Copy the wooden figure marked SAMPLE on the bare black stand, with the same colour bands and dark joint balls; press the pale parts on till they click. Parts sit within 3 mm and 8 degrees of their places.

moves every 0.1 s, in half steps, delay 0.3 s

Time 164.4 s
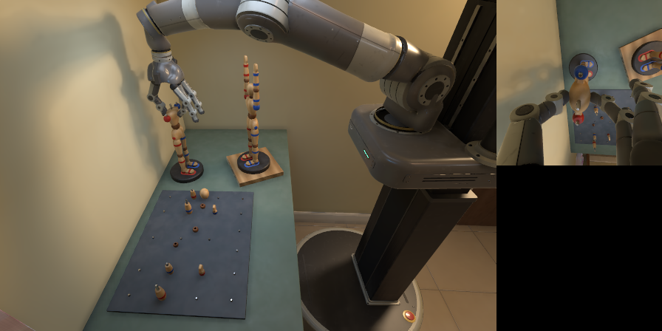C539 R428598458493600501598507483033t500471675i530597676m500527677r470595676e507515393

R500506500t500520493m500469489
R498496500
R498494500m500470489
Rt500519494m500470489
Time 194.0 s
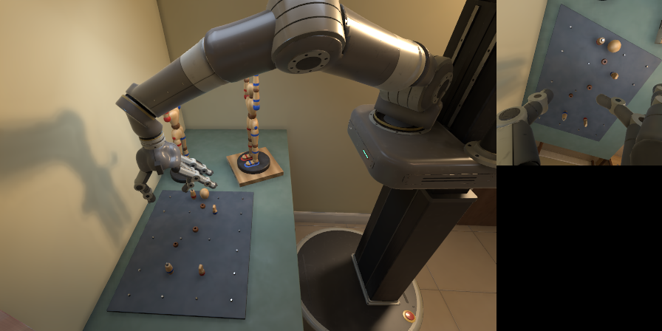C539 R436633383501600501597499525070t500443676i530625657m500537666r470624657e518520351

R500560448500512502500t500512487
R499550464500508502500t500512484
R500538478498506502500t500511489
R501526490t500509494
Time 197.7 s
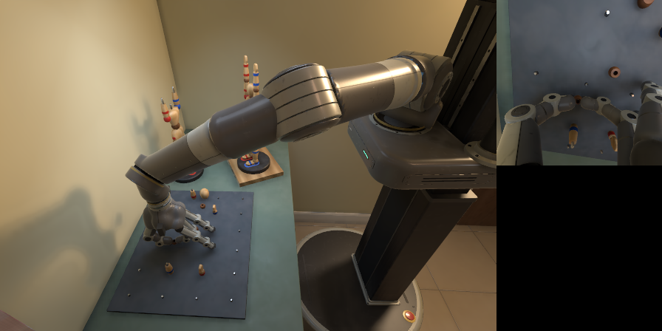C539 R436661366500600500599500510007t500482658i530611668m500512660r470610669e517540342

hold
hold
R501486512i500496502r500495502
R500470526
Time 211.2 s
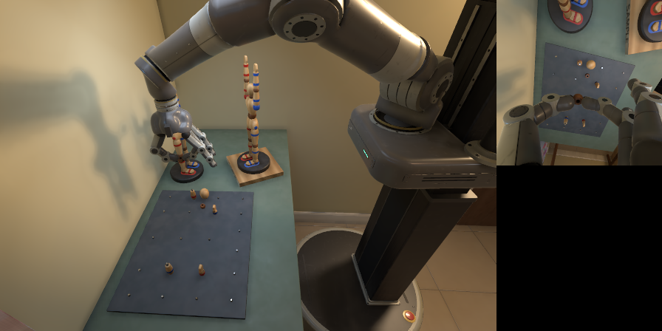C539 R441610413501600498599499510011t500480658i530594677m500514659r470597676e518505367

R482402588498500498500
R480408586
R480416586
R484436585498500498500
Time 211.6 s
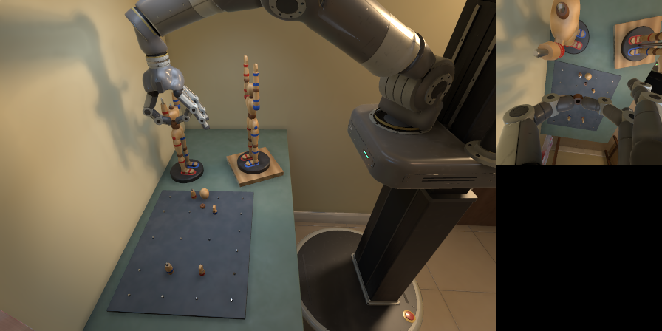C539 R437588433502600497599498510011t500480658i530594677m500514659r470597676e516502383

R488462585
R488488583
R490508577
R493520563
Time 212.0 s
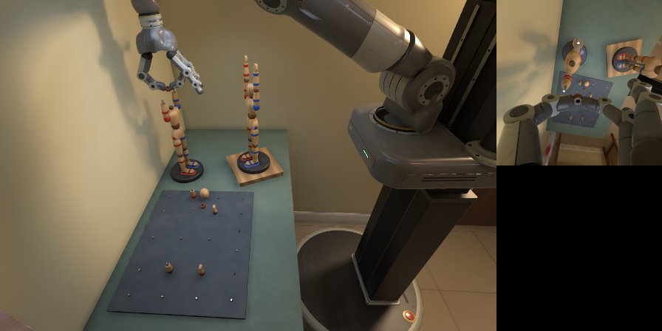C539 R433571452504600496599496510011t500480658i530594677m500514659r470597676e512505402

R495526544
R498524524
R498520506
R500512500
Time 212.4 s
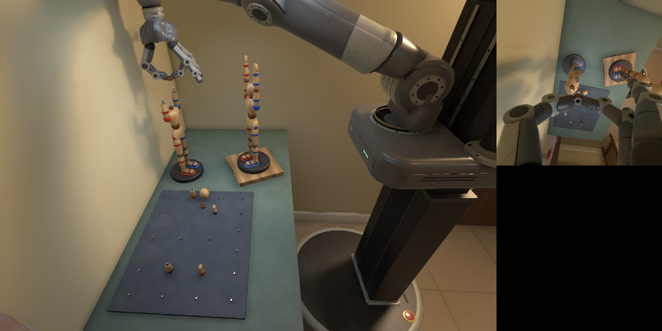C539 R431573467504600496599496510011t500480658i530594677m500514659r470597676e510513415

R500504500
hold
hold
hold
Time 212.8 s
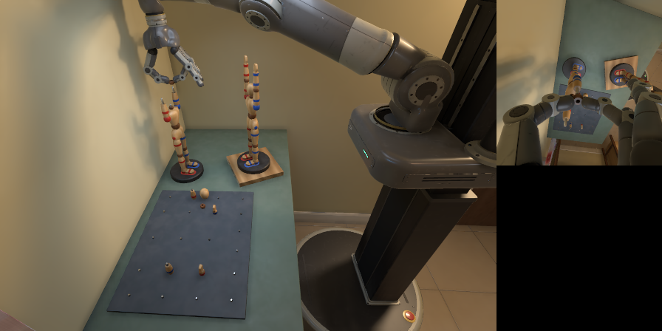C539 R431577469504600496599497510011t500480658i530594677m500514659r470597676e509514416

R500502500
R498508500500500502500
R498512500
R500510498
R500510500
R500510500
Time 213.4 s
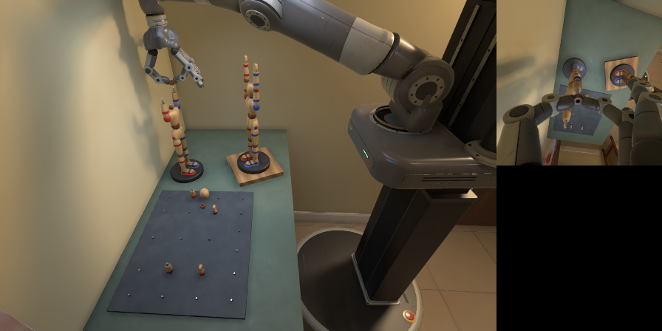C539 R431578469503600496599498510011t500480658i530594677m500514659r470597676e509514415

R500512500
R500512500
R500512500
R500512500
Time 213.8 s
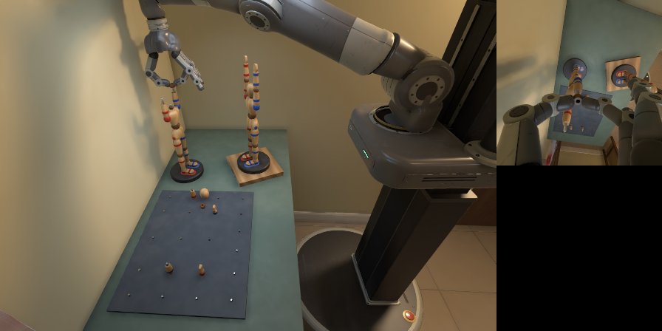C539 R431580469503600496599498510011t500480658i530594677m500514659r470597676e509514414

R500510500
R500510500
R500508500
hold
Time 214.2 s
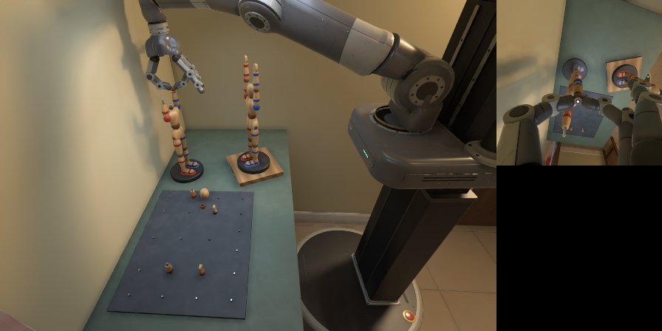C539 R431583469503600496599498510011t500480658i530594677m500514659r470597676e508515414

hold
Rm500494498r500499500
Rt500502499m500497499
Rt500499500m500500499r500501500
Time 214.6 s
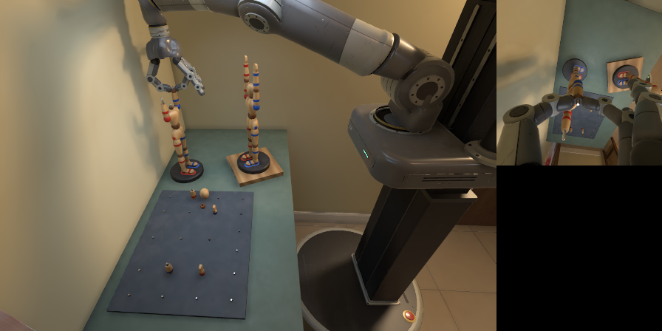C539 R431584469503600496599498510011t500480658i530594677m500514659r470597676e508515413

Rt500498500m500502500r500501500
Rt500497500m500503500
Rt500495500m500505500
R500500500t500495500i500510495m500507500r500509495
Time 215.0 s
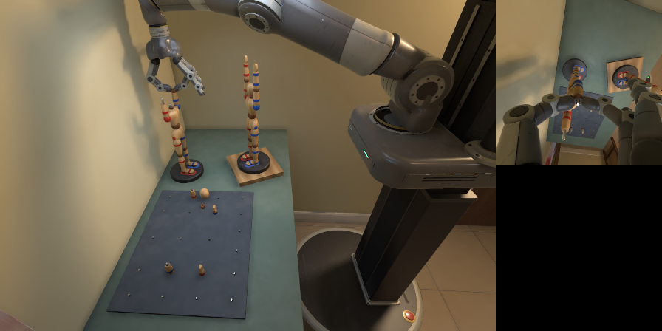C539 R431584469503600496599498510011t500479657i530594677m500514659r470597676e508515413

Rt500497500i500517491m500506500r500515491
Ri500517490m500505501r500516490
Ri500515490r500514490
Ri500513490r500513490
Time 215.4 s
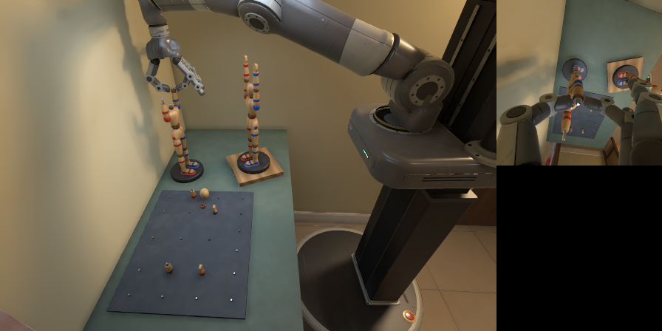C539 R431584469503600496599498510022t500475657i530599674m500520659r470602674e508515413

R502494496i500511491r500510492
R503488490i500507494
R510478469t500497500i500504496m500504500r500503497
R518470443500502500500
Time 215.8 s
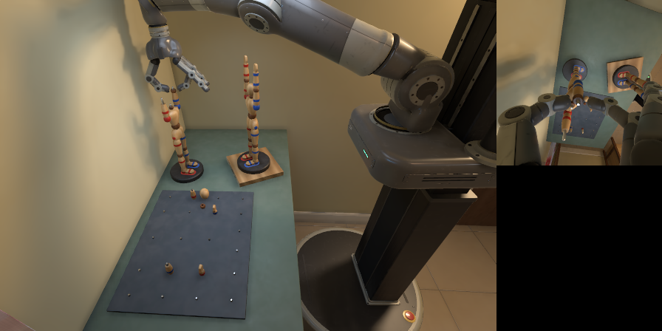C539 R431584469503600496599498510026t500474657i530619662m500523660r470620661e508515413

R528468414m500503500
R536474393502502500500e534440393
R536494389502502500500i500501500
R533518397502504500500
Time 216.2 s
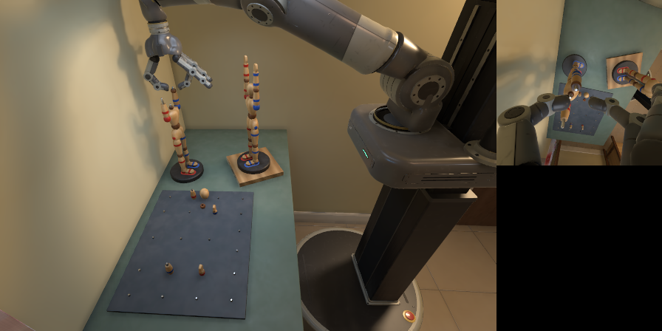C539 R434579460502600496600498509031t500472657i530624657m500527660r470624657e512505401

R528552416
R521586432502502498500
R518610443502502498500
R516618447502502500500
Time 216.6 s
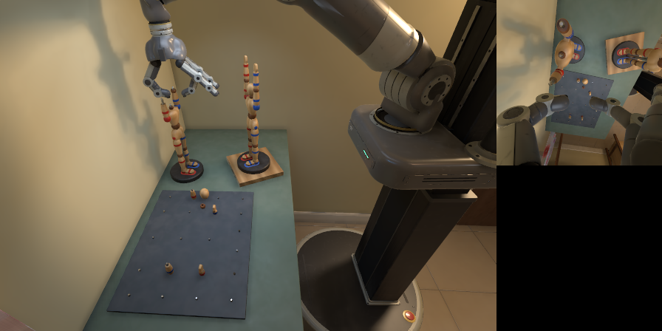C539 R442580437500600497600500507032t500471657i530626656m500527660r470624657e520496380

R516618449502504500500
R518620449
R518622447502502502500
R516620449502504502500
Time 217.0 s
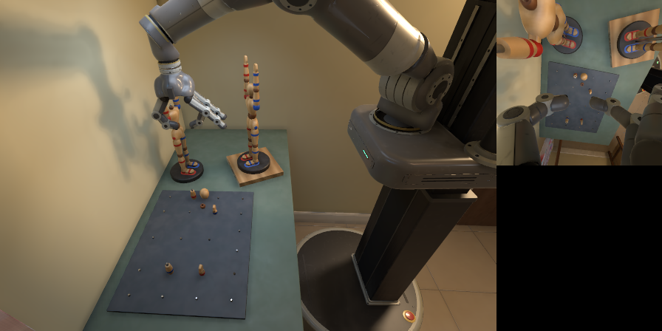C539 R446604424501600498600499505033t500471657i530625657m500527660r470624657e519503369

R516616451
R517614453502502502500
R513600461
R510580471500502502500
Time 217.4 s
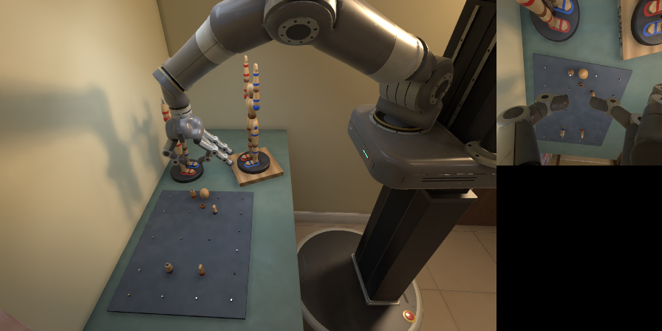C539 R450631413501600499600499503033t500471657i530625657m500527660r470624657e516514361

R505554486
R502530496500500502500
R500512500
R500504500
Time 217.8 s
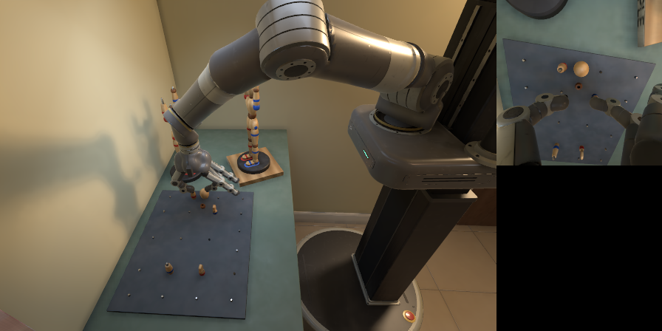C539 R452652406501600500600499501033t500471657i530625657m500527660r470624657e513524357

R500500500
hold
hold
R500506500
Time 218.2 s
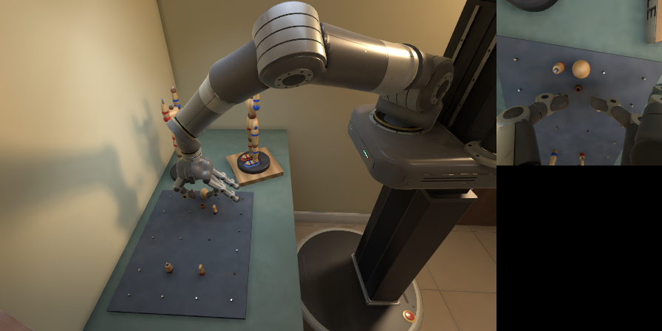C539 R452655405500600500600500502033t500471657i530625657m500527660r470624657e513524357

R500518498e496518494
R500530498
R500536498
R500536500
R500532502t500501501m500499500
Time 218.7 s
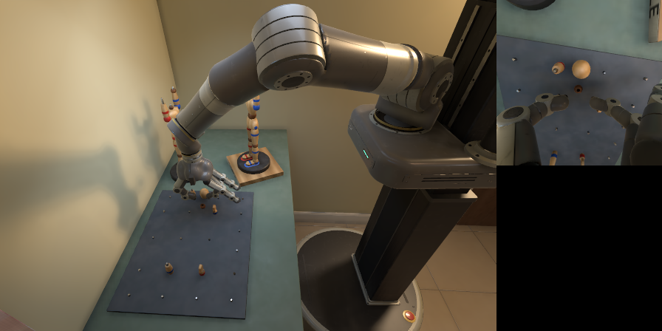C539 R452657405500600500600500501033t500471657i530625657m500527660r470624657e512528356

R500524500t500505501m500495500
R500516500
R500508500m500495500
Rt500503500m500495500
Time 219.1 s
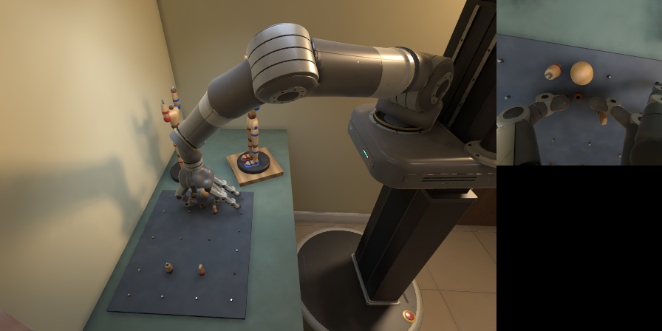C539 R452665405500600500600500501032t500471658i530625657m500527660r470624657e510532357

Rt500503500m500495500
R500500500t500503499m500495500
Rt500504499m500495500
Rt500504500m500495500
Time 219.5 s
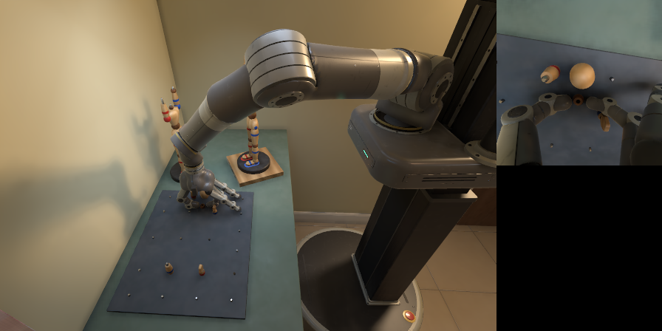C539 R452667405500600500600500502021t500476659i530625657m500520660r470624657e510533357

Rt500504500m500495500
Rt500500499m500498499
Rt500501498i500497502m500496497r500496504
Rt500503497i500493506m500493495r500493506
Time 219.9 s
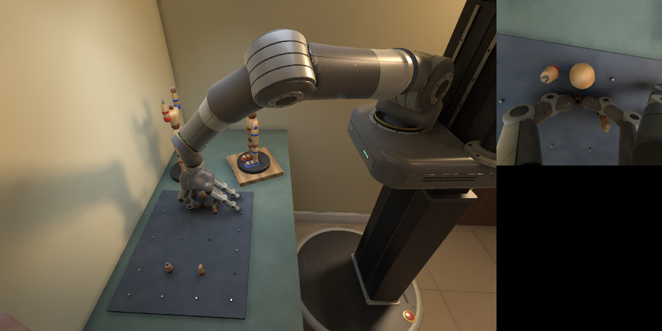C539 R452667405500600500600500502012t500479658i530625657m500515661r470624657e510533357

R500498500i500490508r500493506
R500492500t500505498i500492506m500493497r500492506
R500484500i500494505r500492506
R500478500i500496502r500492506
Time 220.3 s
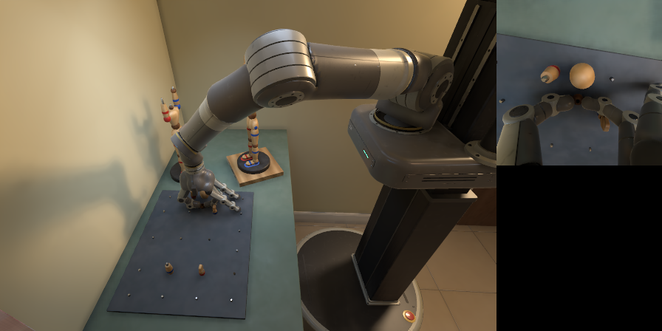C539 R452667405500600500600500502011t500480657i530618663m500514659r470620661e510533357

R500472500i500499501r500492505
R500472500i500498501r500492505
R500480500i500494503r500492505
Ri500496502r500492505
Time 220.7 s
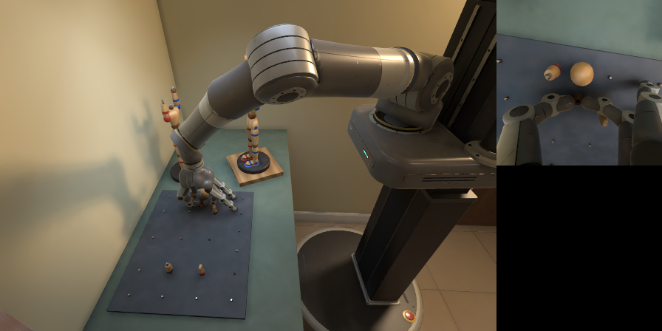C539 R452663405500600500600500502010t500480658i530608670m500514660r470611668e511530357

Ri500495502
Ri500495503
Ri500494503r500499500
R498490504
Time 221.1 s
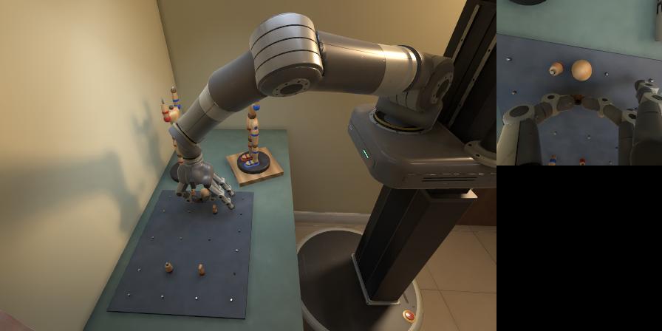C539 R452659405500600500600500502010t500480658i530604672m500514660r470601674e512528356

R495476510
R487454521500498498500i500497501r500497501
R480430532
R475410540500498500500
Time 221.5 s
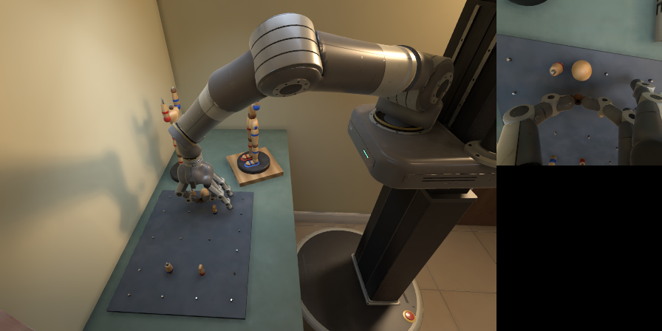C539 R452658405500600500600500502010t500480658i530598675m500514660r470599675e512528356

R473396544500498500500i500499500r500498501
R471390548500496498500
R472392550
R472392550500498498500
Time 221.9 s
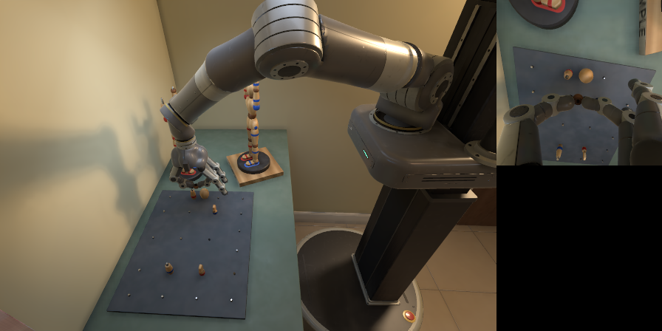C539 R447641413500600500600500503010t500480658i530595676m500514660r470596676e513518362

R471390548500498498500
R469390548500496498500
R469392548
R472392550498498498500
